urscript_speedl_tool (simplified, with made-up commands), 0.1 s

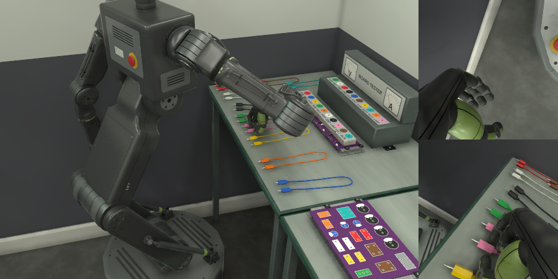R 154 864 1349, -26 96 -10, -35 0 94, 12, tips 17 28 107, 17 66 108, 7 44 75, -10 40 66, -21 39 60. L -523 1230 1412, -33 65 -68, 6 -71 -71, 36, tips 15 -21 124, 21 -72 126, 4 -73 125, -12 -73 122, -27 -75 109. Base. Camera 1668, 0 55 83, 100 1 0

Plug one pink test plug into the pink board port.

right: speedl(in_tool([-0.006, -0.009, 0.023, 0.01, 0.00, -0.05]), a=5)
right: rq_move(223)
right: set_thumb([0.000, 0.000, 0.000])
right: set_index([0.000, 0.000, 0.000])
right: set_middle([0.000, 0.000, 0.000])
right: set_ring([0.000, 0.000, 0.000])
right: set_little([0.000, 0.000, 0.000])
left: speedl(in_tool([0.000, 0.000, 0.000, 0.00, 0.00, 0.00]), a=5)
left: rq_move(158)
left: set_thumb([0.000, 0.000, 0.000])
left: set_index([0.000, 0.000, 0.000])
left: set_middle([0.000, 0.000, 0.000])
left: set_ring([0.000, 0.000, 0.000])
left: set_little([0.000, 0.000, 0.000])
set_base([0.000, 0.000, 0.00])
